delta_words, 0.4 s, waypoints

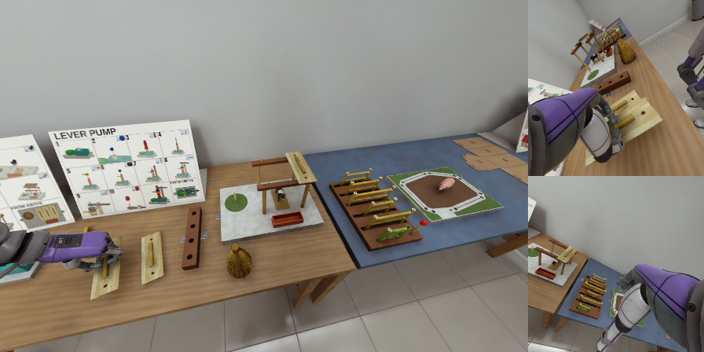R 401 79 119, 0 100 0, 0 0 100, 96, tips 15 -12 123, 21 106 124, 4 106 125, -13 107 122. L -411 494 169, 0 100 0, -88 0 -47, 1, tips 18 -34 106, 19 -56 108, 6 -44 65, -10 -41 57. Base. Head 0 45. Camera 551, 0 70 71, 100 0 0

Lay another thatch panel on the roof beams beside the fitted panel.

R right 0 L right 125 up 51 away 66 cw 4 close 1t501497498i501504498m500500500r500500500 B500500500
